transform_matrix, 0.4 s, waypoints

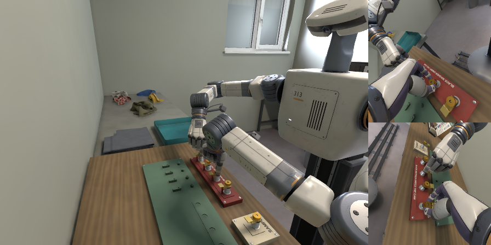R 430 -203 63, 0 -1 -100, 43 90 0, 6, tips 14 31 124, 16 60 126, 7 43 68, -9 40 60, -21 40 54. L 430 -62 64, 0 1 -100, 43 90 1, 6, tips 16 -31 125, 16 -60 126, 7 -44 68, -10 -40 60, -21 -39 54. Base. Camera 740 439 457, -32 -88 -35, -94 34 0
right matrix: -0.903 0.429 0.003 0.430 0.429 0.903 -0.006 -0.203 -0.005 -0.004 -1.000 0.063; gripper: 0.006; thumb: 0.014 0.031 0.124; index: 0.016 0.060 0.126; middle: 0.007 0.043 0.068; ring: -0.009 0.040 0.060; little: -0.021 0.040 0.054
left matrix: -0.905 0.426 0.002 0.430 0.426 0.905 0.008 -0.062 0.001 0.008 -1.000 0.064; gripper: 0.006; thumb: 0.016 -0.031 0.125; index: 0.016 -0.060 0.126; middle: 0.007 -0.044 0.068; ring: -0.010 -0.040 0.060; little: -0.021 -0.039 0.054
base: 0.000 0.000 0.000

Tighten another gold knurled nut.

right matrix: -0.600 0.800 -0.001 0.429 0.800 0.600 0.000 -0.203 0.001 -0.001 -1.000 0.063; gripper: 0.000; thumb: 0.016 0.041 0.122; index: 0.017 0.050 0.123; middle: 0.007 0.043 0.064; ring: -0.009 0.041 0.057; little: -0.021 0.040 0.052
left matrix: -0.602 0.799 0.006 0.430 0.799 0.602 0.003 -0.062 -0.001 0.007 -1.000 0.064; gripper: 0.000; thumb: 0.016 -0.040 0.122; index: 0.017 -0.050 0.123; middle: 0.007 -0.044 0.064; ring: -0.010 -0.041 0.057; little: -0.021 -0.040 0.052
base: 0.000 0.001 0.000
